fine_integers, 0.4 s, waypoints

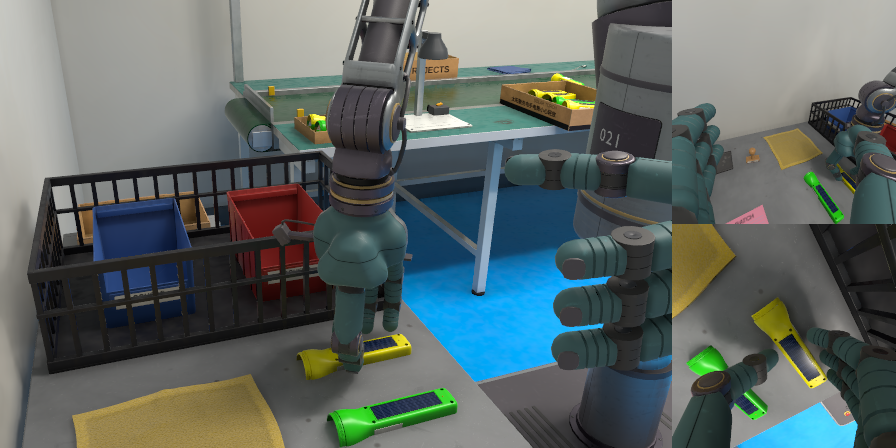R 727 133 777, -2 -4 -100, -56 -83 4, 65, tips 0 -24 232, 37 47 234, 0 70 235, -37 86 235. L 686 458 1108, 89 -44 -13, -44 -90 6, 202, tips 0 120 232, 37 -117 234, 0 -117 234, -37 -117 234. Camera 1023 835 1318, -32 -85 -41, -94 34 1
72686,13322,77740,29632,-9003,-58,6528,0,-2355,23178,3685,4682,23440,0,7002,23468,-3685,8619,23500,68639,45791,110834,20925,-4192,18102,20170,0,11956,23179,3685,-11691,23447,0,-11691,23447,-3685,-11690,23447

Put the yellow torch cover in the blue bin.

72696,13382,76578,29757,-9029,198,6504,0,-2354,23150,3685,4682,23434,0,7015,23451,-3685,8581,23514,68583,45852,110823,20899,-4205,18126,20170,0,11957,23179,3685,-11692,23446,0,-11692,23446,-3685,-11692,23446
